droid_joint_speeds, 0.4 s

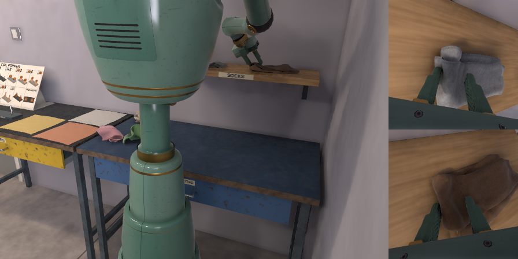R joints 57 9 -60 52 45 -106 78, 613 -219 1181, 36 -50 -78, -22 -86 45, 39. L joints 60 22 -68 57 95 -55 31, 620 102 1185, 38 -50 -78, -22 -86 45, 38. Torso joints 657. Base. Camera -804 -417 1390, 88 31 -36, 34 -94 2

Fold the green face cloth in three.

[-0.02, 0.01, 0.04, 0.14, 0.05, -0.17, 0.08, 0.65, 0.03, 0.11, -0.08, 0.15, 0.03, 0.01, 0.08, 0.65, 0.002, 0.000, 0.000, 0.000]
